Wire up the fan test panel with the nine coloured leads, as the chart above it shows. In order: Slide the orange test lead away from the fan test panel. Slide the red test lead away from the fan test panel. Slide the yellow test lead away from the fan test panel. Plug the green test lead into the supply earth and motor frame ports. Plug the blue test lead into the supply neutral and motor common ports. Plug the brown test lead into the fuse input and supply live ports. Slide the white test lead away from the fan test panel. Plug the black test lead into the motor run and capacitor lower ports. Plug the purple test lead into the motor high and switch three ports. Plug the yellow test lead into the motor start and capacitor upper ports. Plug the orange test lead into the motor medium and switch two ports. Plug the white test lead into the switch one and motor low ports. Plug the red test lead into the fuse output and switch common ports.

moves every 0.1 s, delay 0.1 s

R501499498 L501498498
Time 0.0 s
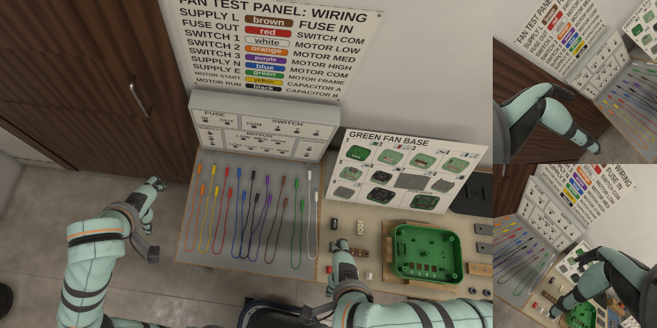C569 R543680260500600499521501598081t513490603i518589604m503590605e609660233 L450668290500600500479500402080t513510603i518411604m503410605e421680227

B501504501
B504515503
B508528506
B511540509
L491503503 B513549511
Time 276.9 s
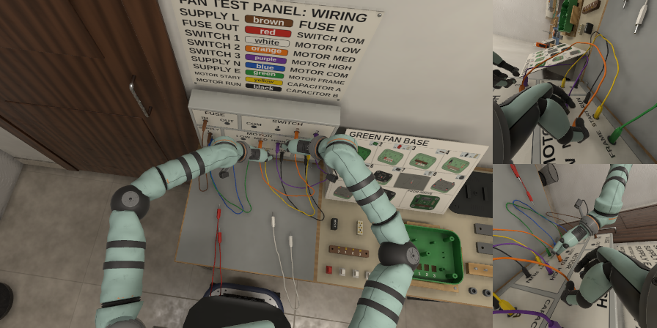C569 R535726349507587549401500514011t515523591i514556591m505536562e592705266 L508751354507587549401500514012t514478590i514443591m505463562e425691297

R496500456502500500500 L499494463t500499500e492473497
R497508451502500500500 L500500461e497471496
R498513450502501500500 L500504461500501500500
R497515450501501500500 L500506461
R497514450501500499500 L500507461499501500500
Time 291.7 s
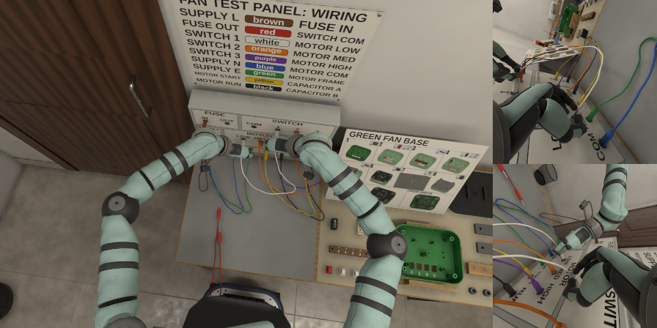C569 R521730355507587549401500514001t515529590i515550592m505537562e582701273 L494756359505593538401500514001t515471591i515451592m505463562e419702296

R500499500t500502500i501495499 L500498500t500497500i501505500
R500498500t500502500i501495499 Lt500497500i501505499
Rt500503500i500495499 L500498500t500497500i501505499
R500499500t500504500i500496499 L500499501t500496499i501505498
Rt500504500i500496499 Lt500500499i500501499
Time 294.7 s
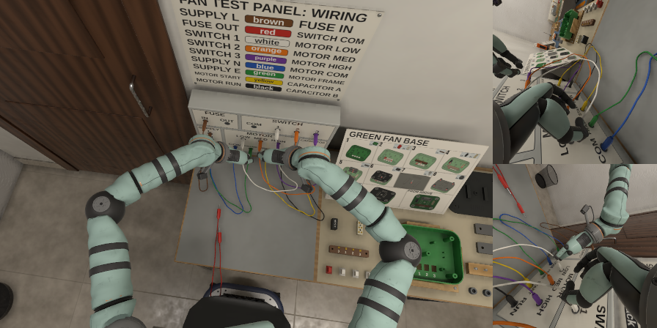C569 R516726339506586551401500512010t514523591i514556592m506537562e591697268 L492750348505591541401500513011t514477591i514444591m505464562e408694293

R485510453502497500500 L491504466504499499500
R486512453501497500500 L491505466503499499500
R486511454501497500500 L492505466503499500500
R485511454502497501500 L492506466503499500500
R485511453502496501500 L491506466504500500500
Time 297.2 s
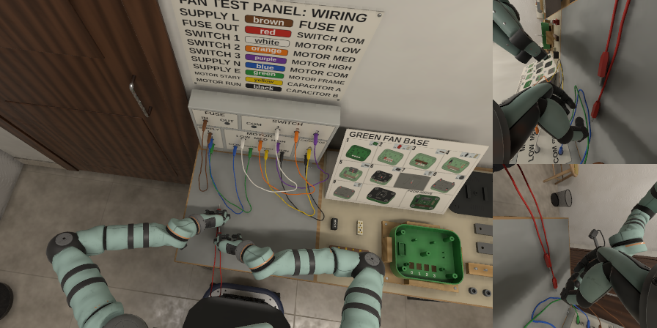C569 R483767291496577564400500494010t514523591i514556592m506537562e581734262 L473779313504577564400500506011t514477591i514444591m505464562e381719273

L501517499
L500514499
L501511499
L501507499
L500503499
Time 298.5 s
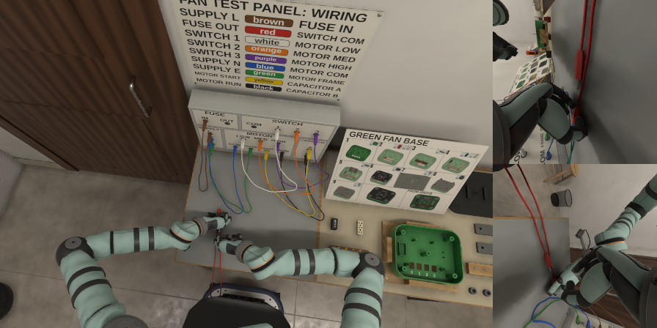C569 R483767291496577564400500494010t514523591i514556592m506537562e581734262 L474787313504577564400501505007t514475591i514445592m505464562e383725271

Lt501498500i501505500
Lt501498500i501505500
Lt501503500i501505500
Li500503500
Lt501495497i501507497m500500499
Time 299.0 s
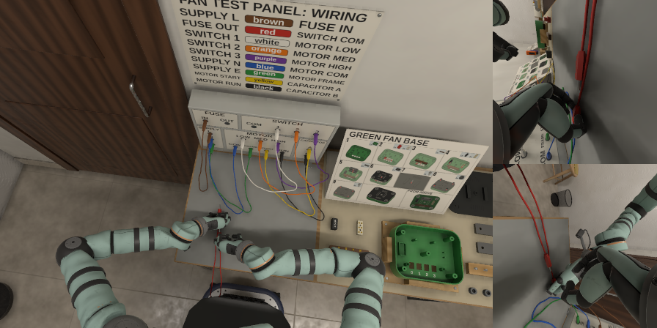C569 R483767291496577564400500494010t514523591i514556592m506537562e581734262 L474787313504577564400501505005t514474591i515450592m505464562e383725271

Lt502485493i503513492m500500497
Lt503480489i504517488
L499500499m500500497
Li504517489m500500497
hold
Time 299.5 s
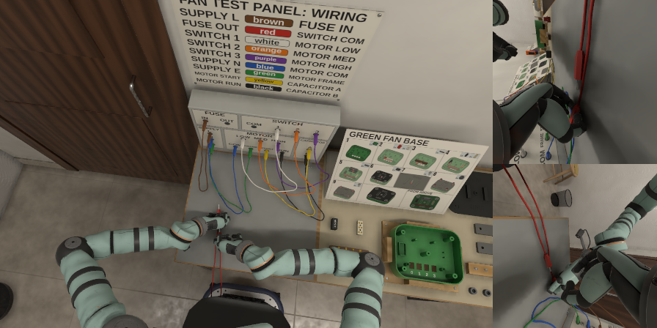C569 R483767291496577564400500494010t514523591i514556592m506537562e581734262 L473787313504577564400501505000t515471589i515452590m506464558e383725271

Lm500500497
Lt502483490
L500499499
R499499499 L499495500m500500498
R498500500 L497489500
R497501501 L493480500t501487492i503514491m500500498
R496501501 L488474500t501491495i502510494m500499498
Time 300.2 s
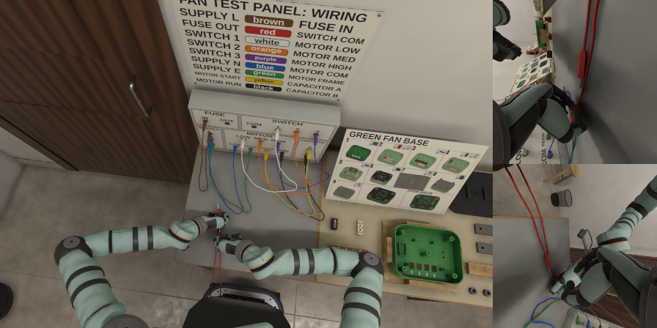C569 R483767291496577564400500494010t514523591i514556592m506537562e580734262 L472784313504577564400500505000t515470590i515452591m506463554e381721271

R493502504 L480474502t501493496i502509495
R490503506 L475479503t501490495i502511494
R487506501 L481487502t501488494i502512493
R485509496 L491494500t501486492i502514491
R490508496 Lt501490495i501510494
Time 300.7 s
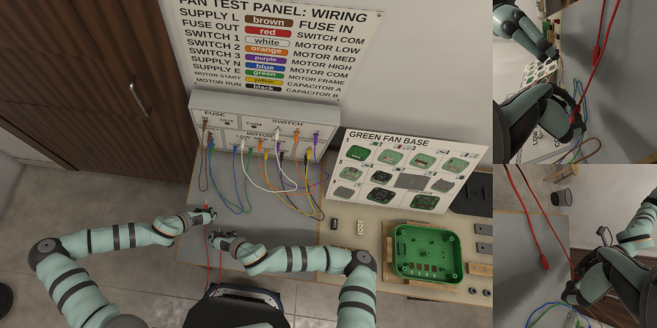C569 R477770293497577564400501494010t514523591i514556592m506537562e573737263 L462774314504577564400501506001t515471590i517452591m506463553e374710268

R496506498 L500498500t501493497i501507496
R499503498
R500500498
hold
hold
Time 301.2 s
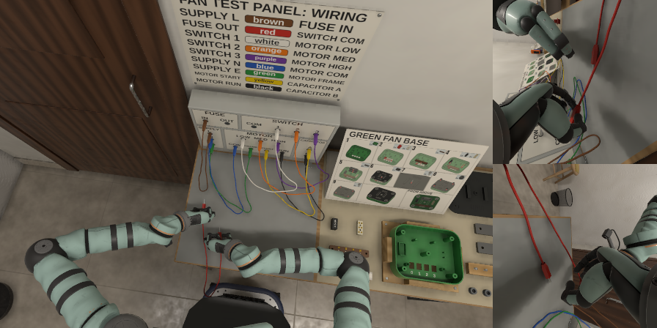C569 R475773292496577564400500494010t514523591i514556592m506537562e572739263 L462774314504577564400500505001t515471590i517452591m506462553e374709268

R501503499500499500500
R501508499
R501513499500498500500
R500518498
R500519499
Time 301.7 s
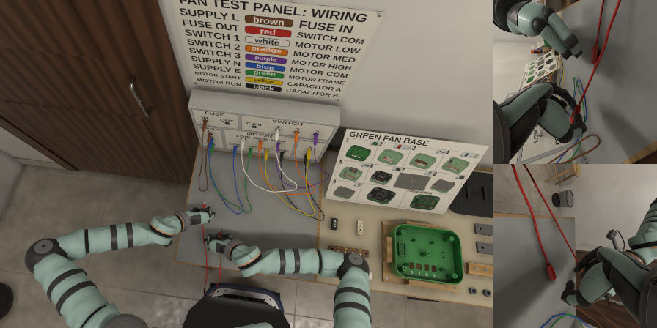C569 R474778292495577564400500492010t514523591i514556592m506537562e572741261 L462774314504577564400500505001t515471590i517452591m506462553e374709268

R500518499
R501514499
R501511498
R501507499
R501504499
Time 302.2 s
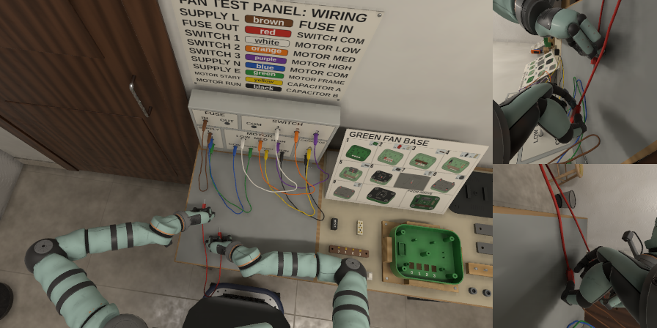C569 R474787292495577564400500492010t514523591i514556592m506537562e571745258 L462774314504577564400500505001t515471590i517452591m506462553e374709268

hold
hold
Rt501504500i501495500
R501500499
hold
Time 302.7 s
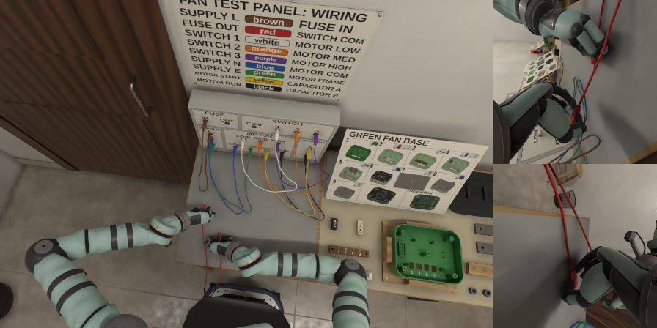C569 R474787292495577564400500491009t514525590i515554592m506537562e571745258 L462774314504577564400500505001t515471590i517452591m506462553e374709268

Rt500503500i500495500
Ri500495500
hold
Rt501501499i501497499
Rt501508495i502490494m500500498
Rt502516490i503484489m500500497
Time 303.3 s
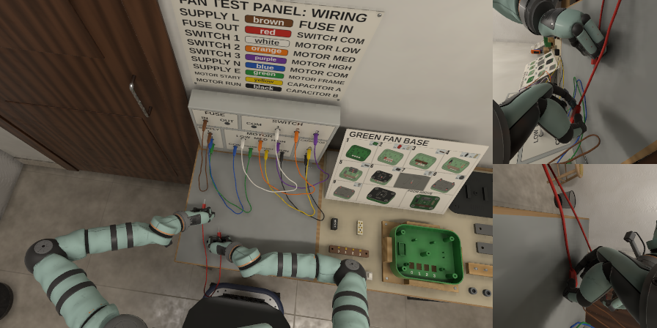C569 R474787292495577564400500491003t515528590i515550592m506537562e571745258 L462774314504577564400500505001t515471590i517452591m506462553e374709268

Rt502517490i504483489 Lt502492496
Rt503518490i504482489m500500497
hold
Rm500500497
hold
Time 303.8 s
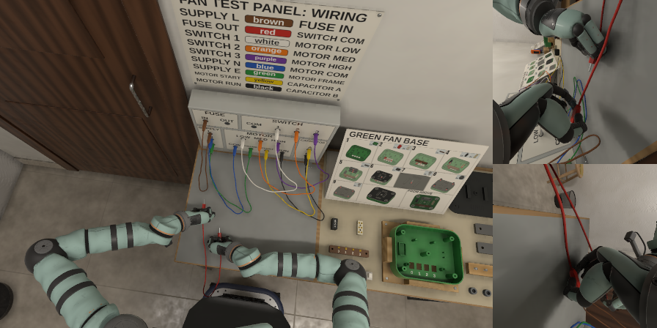C569 R474787292495577564400500491001t515529590i516548591m506537558e571745258 L462774314504577564400500505001t516472590i517452591m506462553e374709268

L501499499
R501497500t502518489m500500498 L501497499
R502493500 L501493499
R503485502t502516490i504485489m500500498 L501488500
R504477504t501512494i503488493m500500498 L502483500e501484505
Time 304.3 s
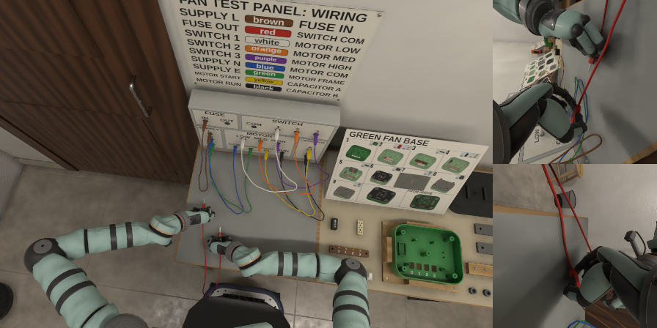C569 R475784293495577564400500492000t515529590i515547591m506537555e572743259 L462771315504577564400500505001t516472590i517453591m506462553e373707268

R506469506t500507497i501492496m500500498 L504477502e503480507
R509462510m500501498 L505471505e503479506
R512458515500500503500t500508496i502491495 L507468507499501500500
R514456519498502508500t501511494i503490493 L508466509497502498500
R516456521497504510500t501513493i503488492 L509466510496502497500
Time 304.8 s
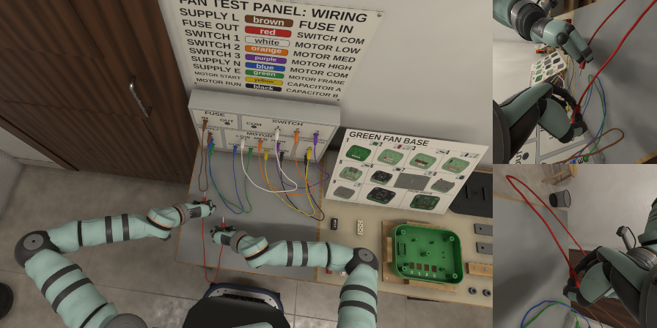C569 R480764300491577563400495493001t515529590i515547591m506538552e579730265 L465756318506578563400502507001t516472590i517453591m506462553e375694271

R518457522498504510500t501515492i503486491 L510466511497501497500
R518458522498503509500t502516490i504485489m500500501 L510466512497501498500
R517458522498503509500t501516491i503485490 L510466512497502498500
R518459524498503509500t501511494i503489493m499500500 L510467512497502498500
R518461526497503509500t500507497i501492496m500500499 L510469514497502497500
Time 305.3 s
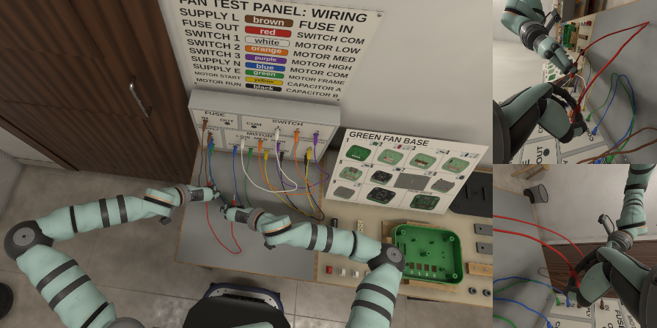C569 R488743311482578561402478499001t515529590i516547591m506538553e588718266 L469740324511581558401506509001t516472590i517453591m506462553e379681274

R517465530497504510500 L511473519497502497500
R516470536497503510500 L512477525496501497500
R514479541497503509500m500500501 L513483530496501497500t501491495i499508496
R513488545498503509500t501509496i502491495 L512491534497502497500t501489494i500510495
R511496546498503510500t501511494i502490493 L512498537496502497500t502487493i502511494
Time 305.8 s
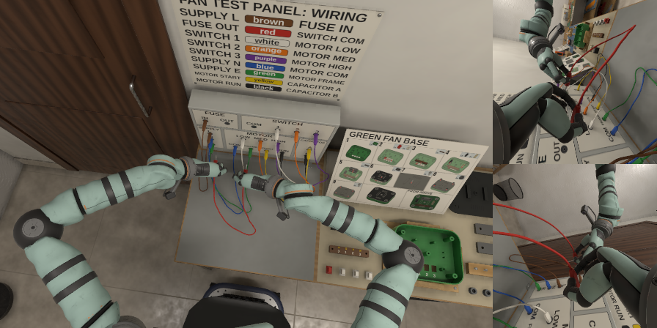C569 R497728334471577557409460508002t515529590i515547591m506538552e591703267 L477728340518584551402513512001t517471590i515453591m506463553e388678281

R510501546497503510500t501513493i503488492 L511501538496502497500t502485492i503512493
R508503542498502508500t502515492i502486491 L510503535498502497500t501483490i503514491
R506504535t502516491i501485490 L508503530499500498500t501482489i504516490e524517515
R504503525500501501500t503518489i504483488 L505502522e520510511
R502502515 L503501514t501481489i504517489e515508508
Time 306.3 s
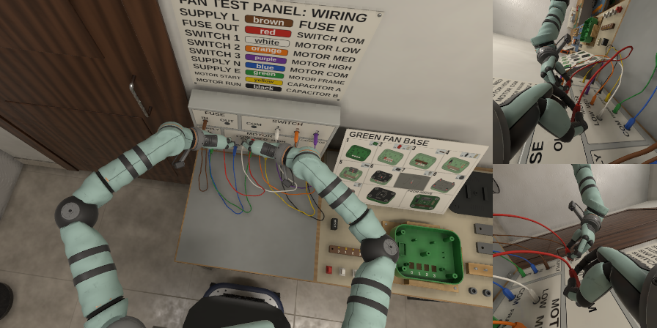C569 R501729356463575555414450512001t515529590i515547591m506538553e580712272 L482730359522586546403518514000t518470590i515453591m506463552e401688290

R501501506t502519489i504482488 L501501507501500500500t501481488e510507505
R500500501t502519489 L500499503t500483490i503516490
Rt502518490i504483489 Lt500487493i503513493m500499499
Rt501514493i503487492m500500499 Lt499491496i502509496
Rt501509496i502491495 Lt499492496
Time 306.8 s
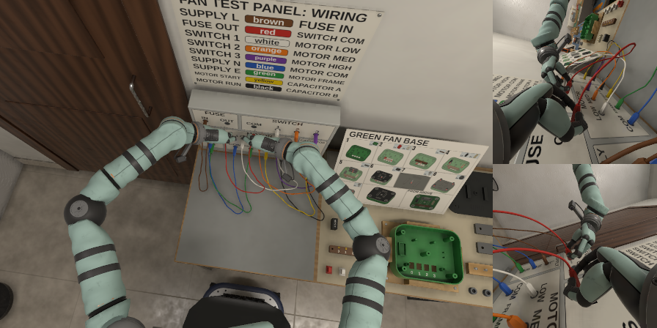C569 R501730359464575555414450512001t515529590i515547592m506538553e577713272 L482730362522586547403518514001t518470590i516453592m506462552e403690291

hold
Li500509495m500500501
hold
hold
hold
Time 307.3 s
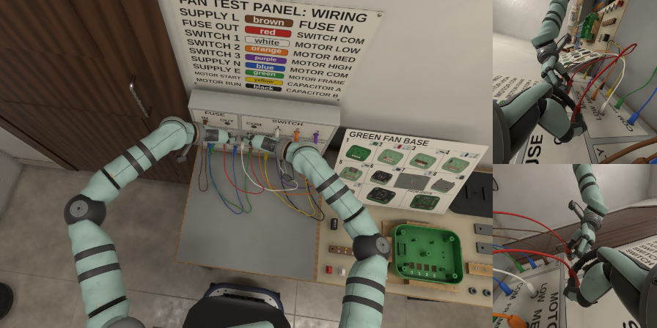C569 R501730359464575555414450512001t515529590i517547592m506538552e577713272 L482730362522586547403518514001t516471591i515453592m505462552e403690291

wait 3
L503497500
L504495501
L503496502
L502497502
L501498502
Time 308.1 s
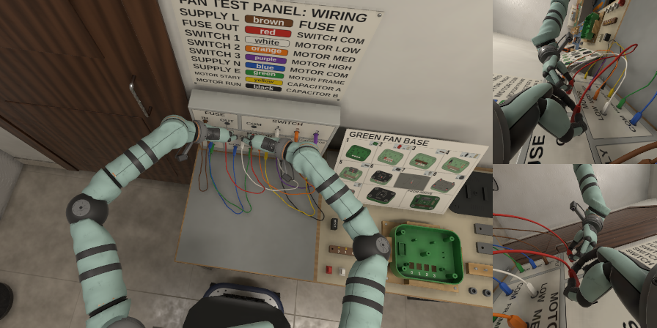C569 R501730359464575555414450512001t515529590i517547592m506538552e577713272 L483730363522586546403518514001t516471591i515453592m505462553e404690292

L501498503
L500498503
L500498503
hold
hold
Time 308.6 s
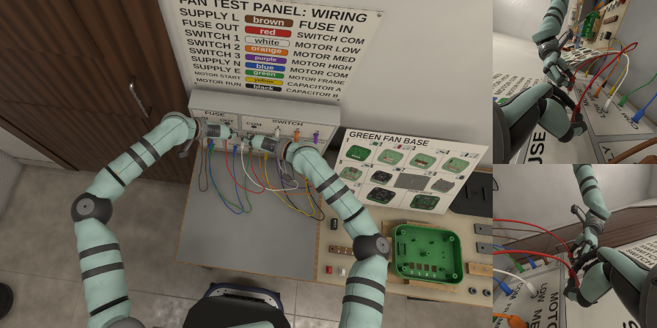C569 R501730359464575555414450512001t515529590i517547592m506538552e577713272 L483730365522586546403518514001t517471590i515453592m505462553e406691293

Lt499489494i502511494
Lt499491495i502509495
L500499500t499488493i502512493
Rt503509496i500491494m500500501 L500499501t500486492i501513491
L500499503t500484491i502515490
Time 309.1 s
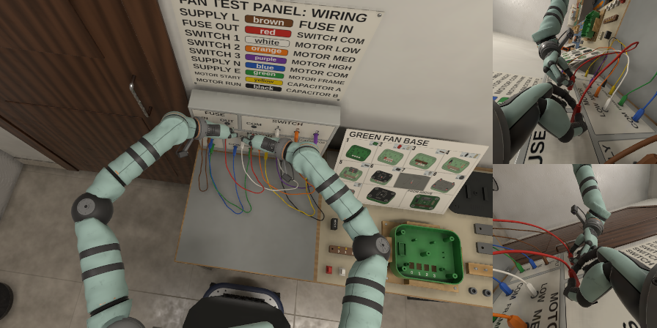C569 R501730359464575555414450512001t515529590i517547592m506538552e577713273 L483730365522586547403518514001t516471590i516453592m505462553e407691293

R501498499 L499500505t501482489i503517488
L499501506t501481488i504518487
L499500504
L499499502
hold
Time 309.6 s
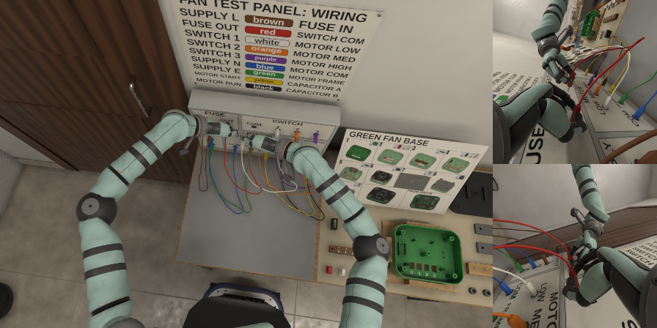C569 R502730358464575555414450512002t517528591i516547591m506538553e577713273 L483730367522586546403518514001t516471590i516453592m505462553e408692293

hold
R498499503
R497499505
R498499504
R499499503
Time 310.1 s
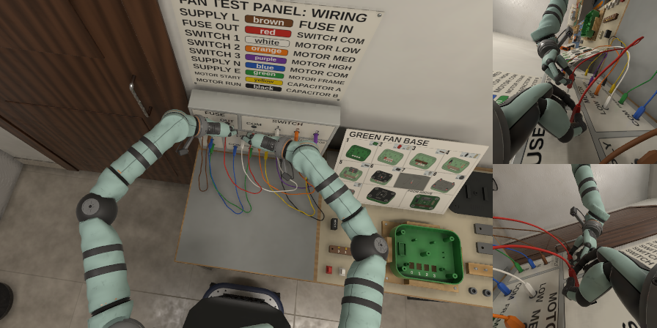C569 R501730360464575555414450512002t517528591i516547591m506538553e575713273 L483730367522586547403518514001t516471590i516453592m505462553e408692293

R500499504
R500498504
R501498504
R501499504
R501499502
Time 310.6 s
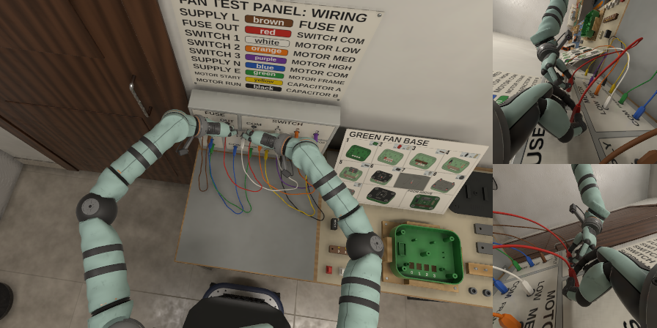C569 R501730362464575555414450512002t517528591i516547591m506538553e573713274 L483730367522586547403518514001t516471590i516453592m505462553e408692293

hold
hold
hold
hold
R501499502
R502499505
